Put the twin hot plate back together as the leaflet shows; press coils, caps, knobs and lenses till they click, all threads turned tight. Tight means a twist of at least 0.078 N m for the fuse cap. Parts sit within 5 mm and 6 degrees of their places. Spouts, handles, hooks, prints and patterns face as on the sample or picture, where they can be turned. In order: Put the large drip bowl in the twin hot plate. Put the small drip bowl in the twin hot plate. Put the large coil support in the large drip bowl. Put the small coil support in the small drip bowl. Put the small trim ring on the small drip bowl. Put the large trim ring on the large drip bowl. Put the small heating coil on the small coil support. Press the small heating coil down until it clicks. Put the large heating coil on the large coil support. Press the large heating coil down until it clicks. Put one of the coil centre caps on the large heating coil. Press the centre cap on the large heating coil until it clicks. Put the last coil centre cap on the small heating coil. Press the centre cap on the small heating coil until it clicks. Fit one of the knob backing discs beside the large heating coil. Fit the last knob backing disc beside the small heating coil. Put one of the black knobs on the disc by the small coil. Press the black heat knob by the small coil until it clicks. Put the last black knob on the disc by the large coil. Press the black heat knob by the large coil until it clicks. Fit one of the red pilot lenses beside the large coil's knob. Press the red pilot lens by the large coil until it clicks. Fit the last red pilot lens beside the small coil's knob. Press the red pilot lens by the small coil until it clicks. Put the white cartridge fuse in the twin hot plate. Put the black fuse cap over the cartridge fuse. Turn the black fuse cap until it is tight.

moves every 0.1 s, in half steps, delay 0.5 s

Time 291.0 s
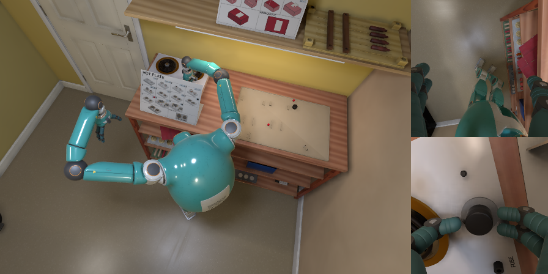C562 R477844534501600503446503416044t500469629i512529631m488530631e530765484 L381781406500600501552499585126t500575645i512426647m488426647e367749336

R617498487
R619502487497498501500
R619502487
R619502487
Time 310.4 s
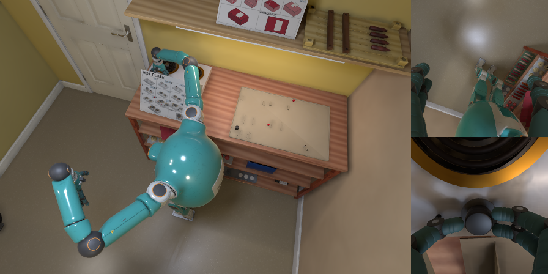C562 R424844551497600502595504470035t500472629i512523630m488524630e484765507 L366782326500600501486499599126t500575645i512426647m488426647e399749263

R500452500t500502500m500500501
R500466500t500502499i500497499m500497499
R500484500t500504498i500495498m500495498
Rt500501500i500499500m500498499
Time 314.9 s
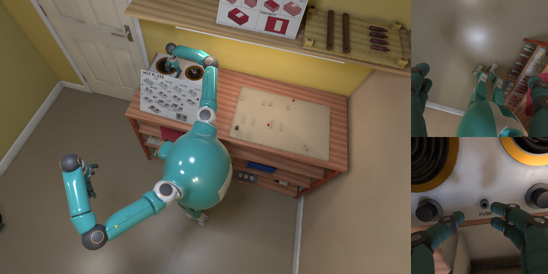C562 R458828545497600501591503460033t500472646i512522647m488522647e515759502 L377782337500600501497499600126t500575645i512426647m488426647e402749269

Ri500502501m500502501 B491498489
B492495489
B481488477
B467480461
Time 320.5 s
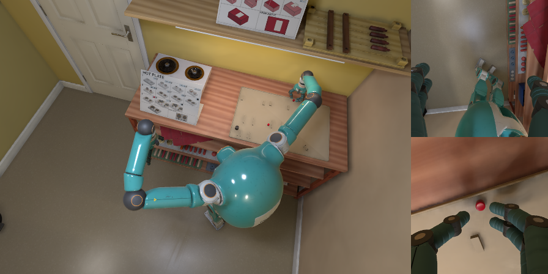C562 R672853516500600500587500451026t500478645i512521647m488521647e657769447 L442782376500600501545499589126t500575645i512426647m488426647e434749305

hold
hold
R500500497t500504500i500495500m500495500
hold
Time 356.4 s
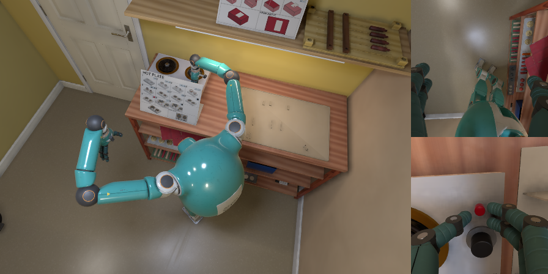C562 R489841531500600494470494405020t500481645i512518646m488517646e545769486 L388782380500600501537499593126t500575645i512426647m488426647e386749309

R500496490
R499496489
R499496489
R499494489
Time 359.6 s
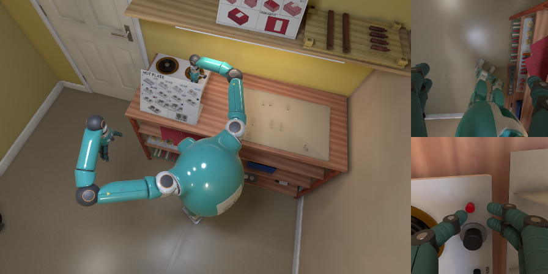C562 R490835526500600496469496405026t500474648i512518646m488517646e550764485 L388782380500600501537499593126t500575645i512426647m488426647e386749309

R625502481498504499500
R625502481500506497500
R625502481
R626502483500504500500
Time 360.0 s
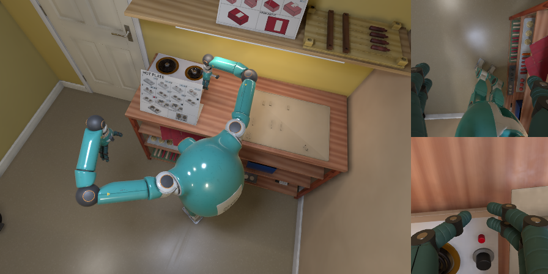C562 R513832524499600497467497406020t500481645i512518646m488517646e572760480 L388782380500600501537499593126t500575645i512426647m488426647e386749309

R625502484500506500500
R623502483500506500500
R625502481500504500500
R625502481501504498500e544498441
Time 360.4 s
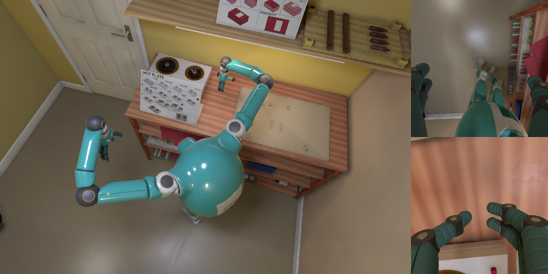C562 R540832520499600497464497407020t500481645i512518646m488517646e593759469 L388782380500600501537499593126t500575645i512426647m488426647e386749309

R625500481501504498500e538504448
R623500483500504500500e532504452
R623502483498504499500
R621504483501504498500
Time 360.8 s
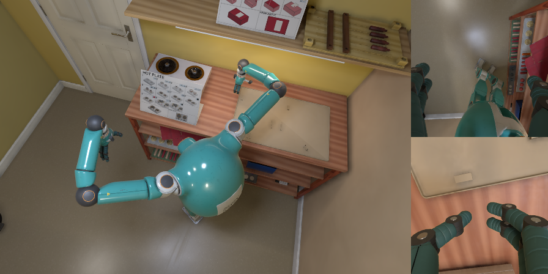C562 R567832517499600498461498408020t500481645i512518646m488517646e607758456 L388782380500600501537499593126t500575645i512426647m488426647e386749309

R615510484501504498500
R598522485
R574538489
R548544493e501512506
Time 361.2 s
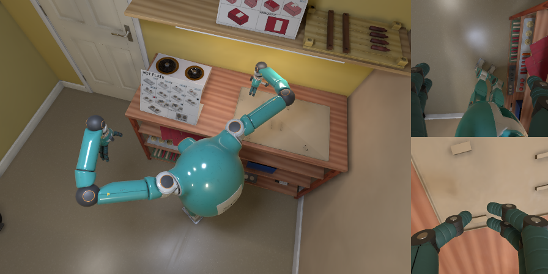C562 R595832513499600499458499409020t500481645i512518646m488517646e616758443 L388782380500600501537499593126t500575645i512426647m488426647e386749309

R524542496
R508530499
hold
R500502500
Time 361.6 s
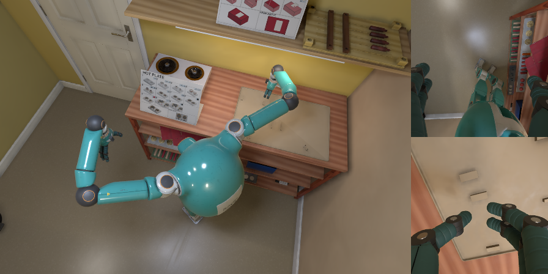C562 R619835510499600499456499410020t500481645i512518646m488517646e619758438 L388782380500600501537499593126t500575645i512426647m488426647e386749309

hold
hold
B500500497
B501502487
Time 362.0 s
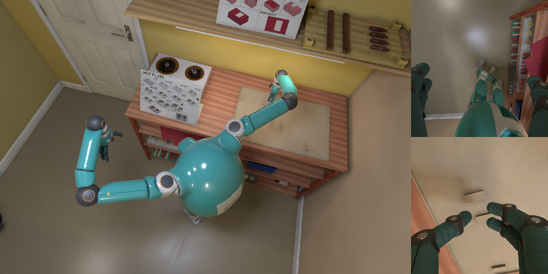C562 R626843509499600500456499410020t500481645i512518646m488517646e619759439 L388782380500600501537499593126t500575645i512426647m488426647e386749309

B503504473
B505506460
B507507448
B508508439
B509509432
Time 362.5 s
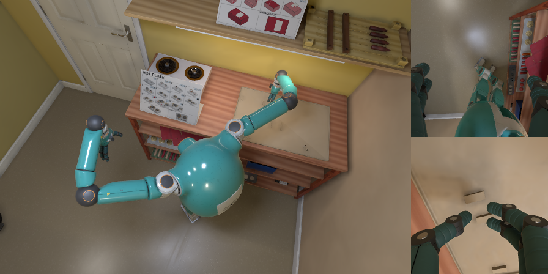C562 R626844509499600500456499410020t500481645i512518646m488517646e619759439 L388782381500600501538499593126t500575645i512426647m488426647e386749309

B509510427
B509510425
B509510427
B509509431
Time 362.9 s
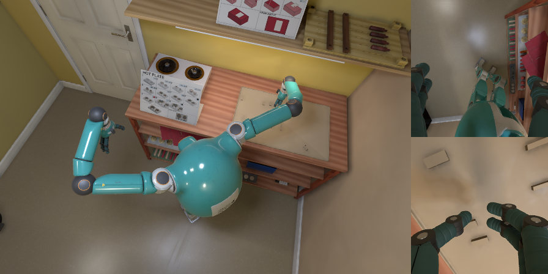C562 R639844495499600500446499416020t500481645i512518646m488517646e624759426 L388782394500600501548499588126t500575645i512426647m488426647e378749323

B508508438
B506507447
B505506458
B503504470
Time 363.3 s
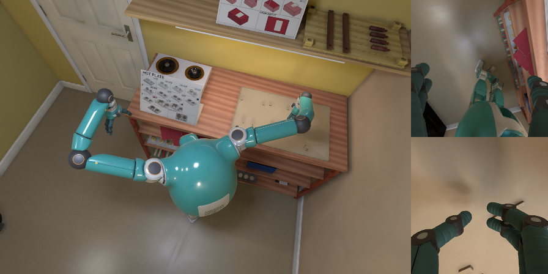C562 R658844464499600500429499430020t500481645i512518646m488517646e629759400 L392782419501600500566499576126t500575645i512426647m488426647e367749353

B502502484
hold
hold
hold
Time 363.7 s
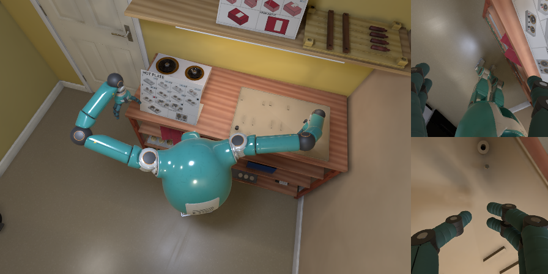C562 R670844434499600500417499444020t500481645i512518646m488517646e629759377 L400782441501600500579499562126t500575645i512426647m488426647e362749380

hold
hold
hold
R504510498
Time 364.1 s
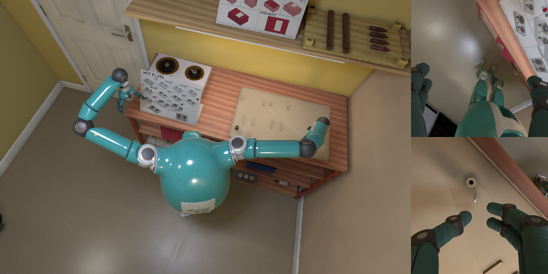C562 R672844424499600500414499449020t500481645i512518646m488517646e628759370 L403782447501600500582499557126t500575645i512426647m488426647e362749389

R507518495
R509526495500500498500
R509528495
R504524496
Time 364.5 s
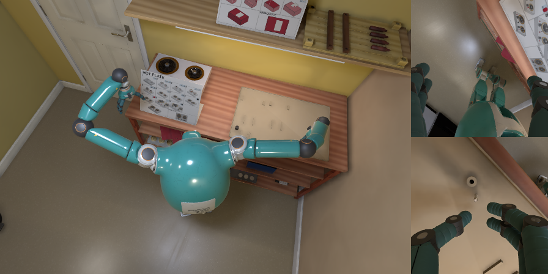C562 R672844424499600500414499449020t500481645i512518646m488517646e628759370 L403782446501600500582499557126t500575645i512426647m488426647e362749388

R502518500
R500512500
R500506500
hold
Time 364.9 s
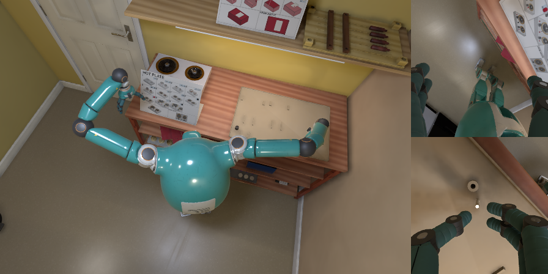C562 R674848424500600500414500449020t500481645i512518646m488517646e628760371 L403782446501600500582499557126t500575645i512426647m488426647e362749388

R500502500
hold
hold
R502500500t500504500i500496500m500497500
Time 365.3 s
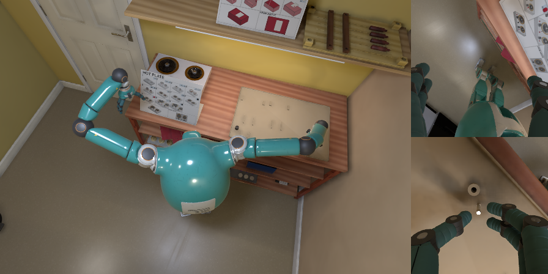C562 R674852423500600500414500449020t500481645i512518646m488517646e629760373 L403782447501600500582499557126t500575645i512426647m488426647e362749388

R502502500t500505500m500496500
Ri500495500
Rt500505500i500495500m500496500
Rt500505500i500495500m500496500
Rt500505500i500495500m500496500
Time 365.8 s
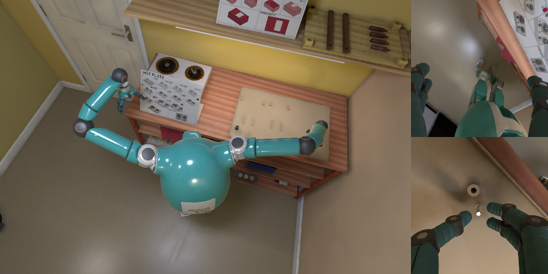C562 R674852423500600500414500449020t500481645i512518646m488517646e629760374 L403782447501600500582499557126t500575645i512426647m488426647e362749388

Rt500505500i500495500m500496500
Rt500505500i500495500m500496500
Ri500495500m500496500
Rt500499500i500500499m500496500
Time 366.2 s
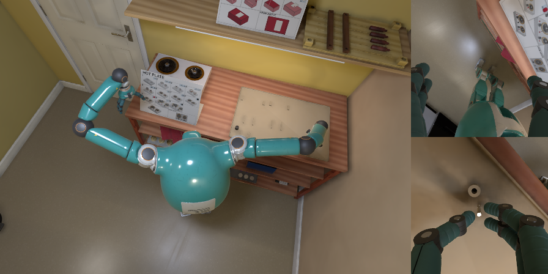C562 R675852423500600500414500449010t500486645i512513646m488513646e629760374 L403782447501600500582499557126t500575645i512426647m488426647e362749388

Rt500503499i500497499m500499500
Rt500506498i500495498m500498499
Rt500506497
Rt500505498i500494498
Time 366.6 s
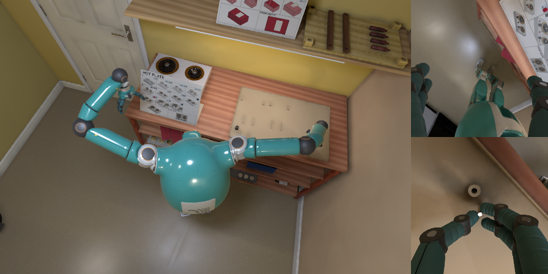C562 R675852423500600500414500449000t500491646i512509647m488509646e629760374 L403782446501600500582499557126t500575645i512426647m488426647e362749388

Ri500493497m500499499
hold
hold
R500480500
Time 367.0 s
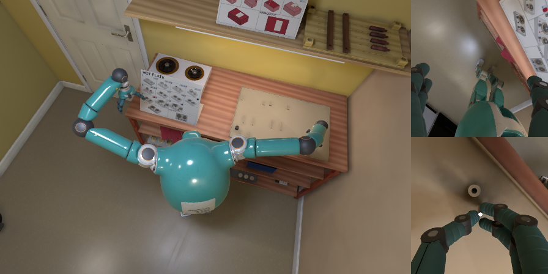C562 R675852423500600500414500449000t500492646i512509647m488506646e629760374 L403782447501600500582499557126t500575645i512426647m488426647e362749388

R498454502
R489430509
R475416521500502500500e493492471
R453416541498504500500e496494481
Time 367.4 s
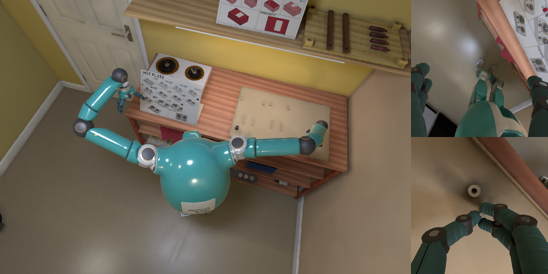C562 R675852423500600500414500449000t500493645i512508647m488505645e629760374 L403782447501600500582499557126t500575645i512426647m488426647e362749388

R431428561498506502500
R415452575498508502500
R406478580496508500500
R404492584496510500500
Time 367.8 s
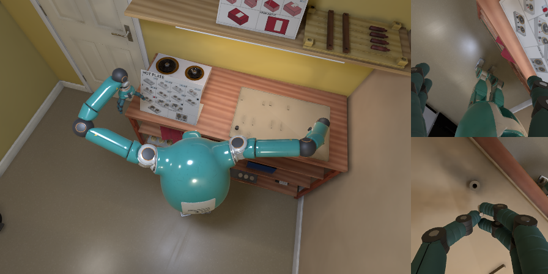C562 R674843424500600500414500449000t500493645i512508647m488505645e628759370 L403782446501600500582499557126t500575645i512426647m488426647e362749388

R402498585498512502500
R402500585498512502500
R402500585496512502500
R402500585496512502500
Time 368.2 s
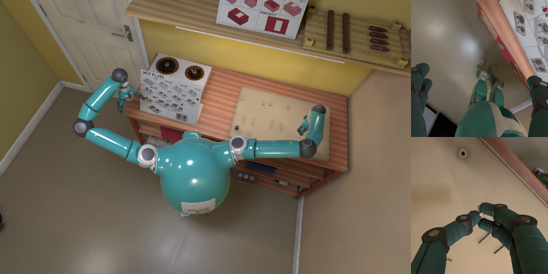C562 R660828436500600499412500453000t500493645i512508647m488505645e628757370 L403782446501600500582499557126t500575645i512426647m488426647e362749388

R402500585498512502500
R404500584498512502500
R404500584498512502500
R404500584498512502500e465500597
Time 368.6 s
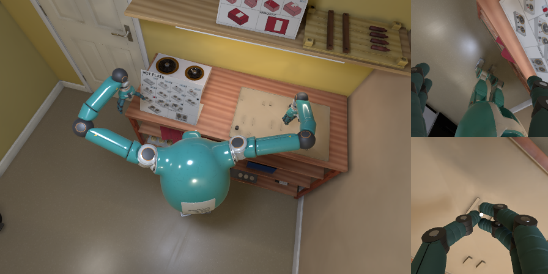C562 R638827453500600496408498460000t500493645i512508647m488505645e628756382 L403782446501600500582499557126t500575645i512426647m488426647e362749388

R404500584498512502500e457502596
R406498582498510500500e451506593
R413502573498508500500e448508585
R424498564500506500500
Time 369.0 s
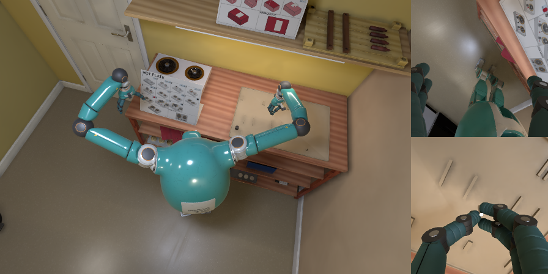C562 R617827471498600493405496468000t500493645i512508647m488505645e626758401 L403782447501600500582499557126t500575645i512426647m488426647e362749388

R438500553500504500500
R453502539500504500500
R469500529
R484500514
